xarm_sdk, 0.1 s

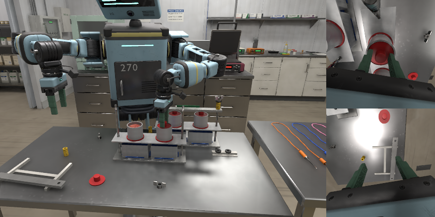R 479 -341 306, 0 0 -100, 98 -18 0, 71. L 431 78 181, 1 1 -100, 84 -54 0, 38. Base. Camera 1306 -106 587, -92 19 -35, 20 98 0
right.set_servo_cartesian([478.9, -340.6, 306.0, 180.0, -0.2, 79.9])
right.set_gripper_position(552)
left.set_servo_cartesian([430.8, 77.8, 181.4, -179.9, -0.8, 57.5])
left.set_gripper_position(294)
base.move(0.0, 0.0, 0.0)

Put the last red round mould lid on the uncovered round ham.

right.set_servo_cartesian([478.9, -340.7, 306.0, 180.0, -0.2, 79.9])
left.set_servo_cartesian([430.8, 77.8, 182.4, -179.9, -0.8, 57.5])
base.move(-0.1, 0.2, 0.0)
